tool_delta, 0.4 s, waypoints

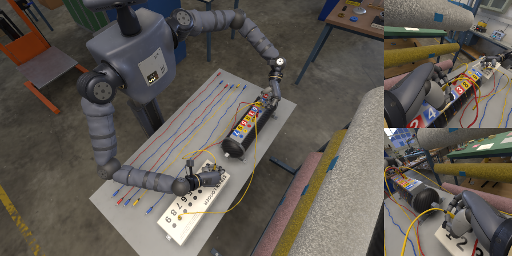R 45 872 321, 23 62 75, 96 0 -29, 0, tips 18 35 106, 18 56 109, 7 45 62, -10 43 55, -22 42 50. L 286 784 595, -68 63 -38, -48 0 87, 1, tips 17 -35 106, 19 -57 107, 6 -45 63, -10 -43 56, -22 -42 51. Base. Camera 978, -6 85 52, 100 8 0

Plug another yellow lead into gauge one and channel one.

R494499505500496500499t502508496i502491494m500500501r500500501l500500500 L496502498500497500499t500494497i501506497m500500500r500500500l501501501 B500500500
